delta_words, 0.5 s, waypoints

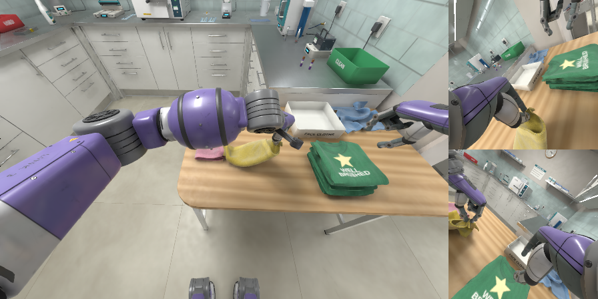R 402 286 274, -6 97 24, -25 -24 94, 21, tips 15 22 124, 15 72 125, 6 43 74, -10 40 66. L 173 361 323, 10 99 11, -66 14 -74, 0, tips 16 -40 123, 16 -56 125, 6 -45 63, -11 -43 56. Base. Head 0 52. Camera 1310, 0 78 62, 100 0 0

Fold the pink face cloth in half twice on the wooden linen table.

R right 0 open 1t500500500i500500500m500500500r500500500 L left 30 up 57 away 12 tipaway 4 cw 14 tipright 6t501484494i503517493m500501500r500500500 B500500500
